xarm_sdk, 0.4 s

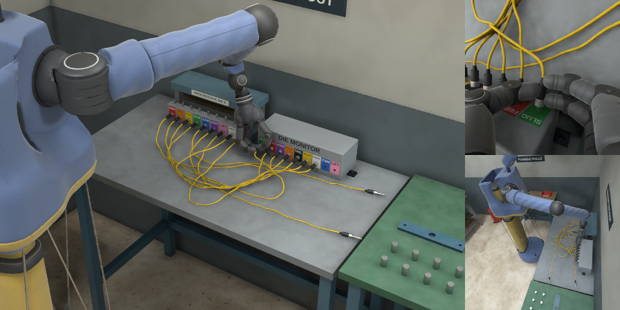R 788 -418 35, -18 -38 -91, 7 92 -40, 4, tips 0 -15 158, 15 10 160, -15 13 161. Base. Camera -1207 -1221 1414, 76 35 -55, 41 -91 0
arm.set_servo_cartesian([787.5, -418.2, 35.1, -156.4, -8.2, 172.1])
arm.set_gripper_position(21)
arm.move_thumb(0.0, -14.9, 158.1)
arm.move_index(15.2, 10.0, 160.2)
arm.move_middle(-15.2, 12.7, 161.1)
base.move(0.0, 0.0, 0.0)

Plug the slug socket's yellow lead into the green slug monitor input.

arm.set_servo_cartesian([811.6, -421.7, 37.5, -156.7, -5.3, 173.4])
arm.set_gripper_position(0)
arm.move_thumb(0.0, 3.5, 146.6)
arm.move_index(15.2, -5.5, 150.5)
arm.move_middle(-15.2, -4.8, 150.6)
base.move(-0.3, 0.1, 0.0)
